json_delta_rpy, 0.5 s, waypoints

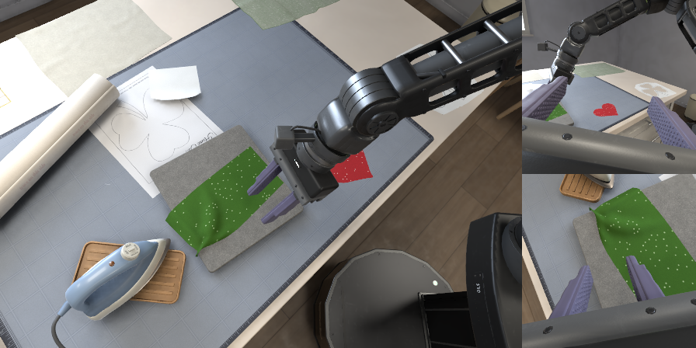R 623 -193 97, 43 26 -86, 48 -88 -3, 47. L 388 49 269, 8 -99 -7, -98 -7 -18, 110. Camera 672 -9 637, -7 -41 -91, -99 -5 10

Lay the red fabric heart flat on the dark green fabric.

{"right": {"position": {"x": -124.2, "y": -84.9, "z": 1.8}, "rotation": {"roll": -2.6, "pitch": 3.4, "yaw": -34.1}}, "left": {"position": {"x": 0.6, "y": 0.3, "z": -0.2}, "rotation": {"roll": 0.1, "pitch": 0.0, "yaw": 0.1}}}
